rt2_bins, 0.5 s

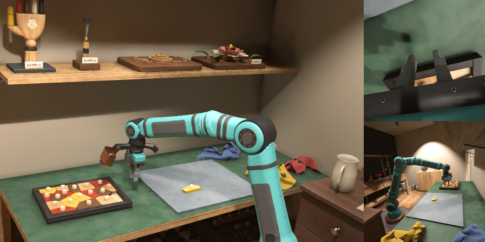R 771 232 80, 0 1 -100, -99 13 0, 30. Camera -676 1107 896, 76 -58 -30, -58 -81 10

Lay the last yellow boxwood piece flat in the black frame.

0 93 44 129 128 128 114 185
